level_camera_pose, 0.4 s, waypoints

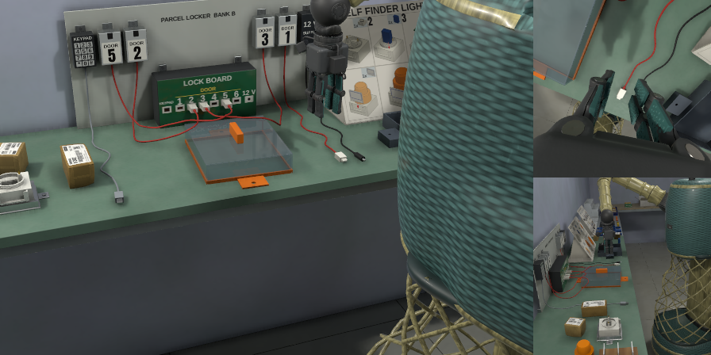R 139 659 1621, -1 100 1, 85 0 52, 36. Camera 780, 0 46 89, 100 -1 0
R535665655499600501585500552036

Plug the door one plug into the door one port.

R541674650500600500592500538036
